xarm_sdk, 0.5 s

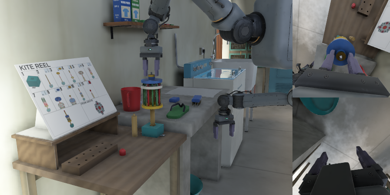R 389 51 598, 0 0 -100, 0 -100 0, 94. L 288 519 997, -7 5 -100, 61 79 0, 42. Base. Camera -897 925 1147, 93 -30 -21, -31 -95 -3
right.set_servo_cartesian([388.5, 51.4, 598.2, 180.0, 0.0, 0.0])
right.set_gripper_position(850)
left.set_servo_cartesian([288.3, 518.7, 996.6, 180.0, -4.8, 142.6])
left.set_gripper_position(384)
base.move(0.0, 0.0, 0.0)

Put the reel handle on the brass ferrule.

right.set_servo_cartesian([388.6, 51.5, 598.5, 180.0, 0.0, 0.0])
left.set_servo_cartesian([288.2, 519.6, 1020.6, 180.0, -4.8, 143.1])
left.set_gripper_position(395)
base.move(-0.2, 0.0, 0.0)
